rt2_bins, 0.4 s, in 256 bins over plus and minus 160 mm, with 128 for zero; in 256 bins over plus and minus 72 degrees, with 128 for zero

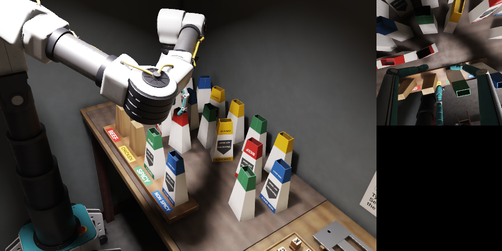R 440 -232 1025, -1 -1 -100, -70 -72 1, 68, tips 0 -40 199, 35 20 200, -36 20 199. Base. Camera -37 -1039 1616, 46 67 -58, 84 -55 3

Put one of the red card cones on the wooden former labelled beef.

0 157 146 112 129 128 84 155 128 128 128 128 128 128 128 128 128 128 128 128
